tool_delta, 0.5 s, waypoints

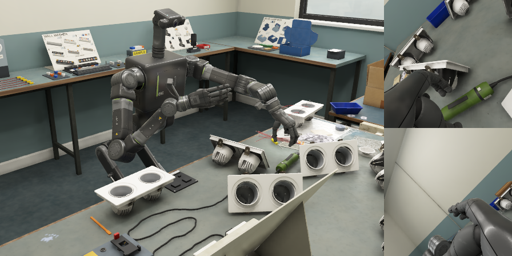R 116 465 1604, 83 -15 54, 48 -32 -82, 96, tips 15 -12 123, 21 106 124, 4 106 125, -13 107 122, -28 104 102. L 403 698 1590, 1 100 0, -80 1 60, 57, tips 15 -11 124, 23 -83 126, 6 -83 125, -10 -40 66, -22 -39 60. Base. Camera 1572, 0 37 93, 100 -1 0

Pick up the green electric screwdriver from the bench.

R499499499 L519492520500500500499t500500500i500500500m500500500r500501500l500500499 B500501500
